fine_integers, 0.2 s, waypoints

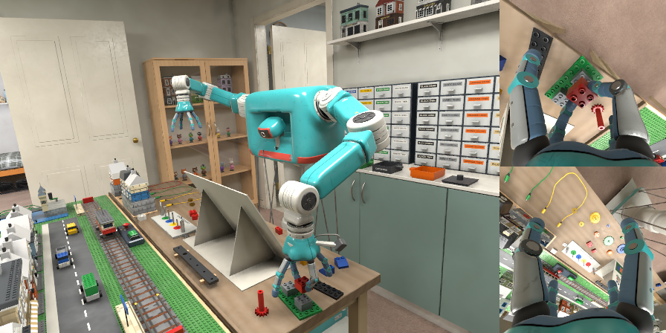R 334 -397 1153, 0 1 -100, 0 100 1, 126, tips 0 -73 123, 72 0 123, 0 72 123, -72 0 123. L 480 543 832, -1 1 -100, 17 98 1, 25, tips 0 19 122, 76 0 121, 0 -19 122, -76 0 122. Base. Camera 928 1028 1269, -54 -81 -22, -82 57 -8
33362,-39743,115268,-43,31411,143,12610,0,-7259,12320,7244,0,12325,0,7240,12327,-7242,0,12326,47961,54296,83151,-2743,-31231,-95,2517,0,1920,12179,7593,0,12133,0,-1937,12177,-7561,0,12156,0,0,0

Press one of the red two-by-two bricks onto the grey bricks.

33312,-39726,115290,-44,31415,143,12610,0,-7253,12323,7235,0,12329,0,7235,12329,-7235,0,12329,48059,54300,82137,-2717,-31249,-204,1042,0,-216,10986,7584,0,12135,0,1065,10178,-7625,0,12146,11,0,0
